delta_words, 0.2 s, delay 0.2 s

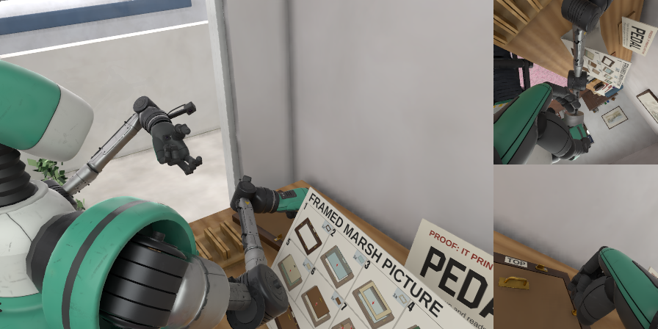R 128 662 928, 50 86 11, 84 -51 19, 0, tips 21 44 80, 17 46 124, 6 43 74, -10 40 66, -22 39 60. L -152 369 810, 49 -38 -79, -18 -93 33, 51, tips 15 -14 124, 24 -79 125, 6 -80 125, -10 -41 66, -22 -39 60. Base. Camera 714, -4 46 89, 100 8 0

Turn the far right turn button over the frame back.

R right 23 down 1 away 70 ccw 8t500500500i500500500m500500500r500500500l501500500 L away 1 open 1t500500500i500499500m500500500r500500499l500500500
